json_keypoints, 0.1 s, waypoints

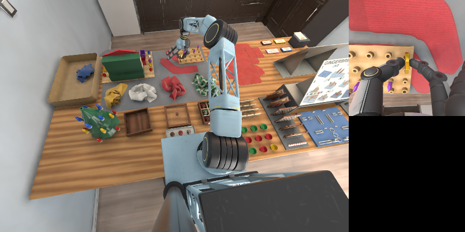R 967 -23 846, 0 6 -100, 0 100 6, 8, tips 0 -17 176, 30 125 157, 0 14 178, -30 125 157. Base. Camera 1 194 1655, 43 -7 -90, -15 -99 0
{"arm": {"points": [966.9, -30.4, 965.9, 967.4, -36.6, 845.3, 967.5, -9.1, 847.0], "thumb": [0.0, -16.7, 175.5], "index": [30.3, 125.1, 156.6], "middle": [0.0, 14.2, 178.0], "ring": [-30.3, 124.8, 157.0]}, "base": [0.0, 0.0, 0.000]}

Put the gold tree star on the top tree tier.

{"arm": {"points": [966.9, -30.4, 966.0, 967.4, -32.9, 845.6, 967.5, -12.9, 846.9], "thumb": [0.0, -14.1, 174.7], "index": [30.3, 123.1, 158.6], "middle": [0.0, 7.9, 176.2], "ring": [-30.3, 123.8, 158.0]}, "base": [0.1, 0.0, 0.001]}
